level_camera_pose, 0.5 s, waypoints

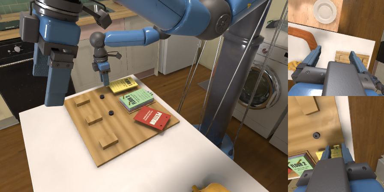R -209 550 828, 0 100 0, -49 0 87, 37. L -178 194 287, -34 92 -18, -56 -5 83, 94. Base. Camera 612, 0 62 79, 100 1 0
R448638457500600500451500587037 L455549322466592482444495583094 B500500500

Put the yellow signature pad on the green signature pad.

R448643457
